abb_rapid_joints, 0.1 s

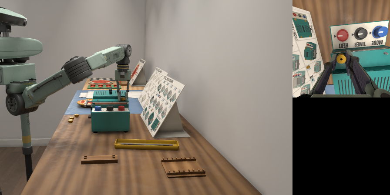R joints 9 117 -79 92 -62 99 156, 593 332 173, 0 -1 -100, -93 -37 0, 24. Torso joints 617. Base. Camera 1199 -1028 473, -32 93 -20, 94 33 2
MoveAbsJ [9.4,117.2,-78.8,91.8,-62.2,99.4,155.7], vmax, fine, tool0;
g_MoveTo 23.9;
Set_torso [616.7];
Set_base [0.0,0.0,0.0];

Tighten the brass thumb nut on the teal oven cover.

MoveAbsJ [9.3,117.2,-78.9,91.7,-62.2,99.4,155.7], vmax, fine, tool0;
g_MoveTo 38.1;
Set_base [0.1,-0.1,0.0];
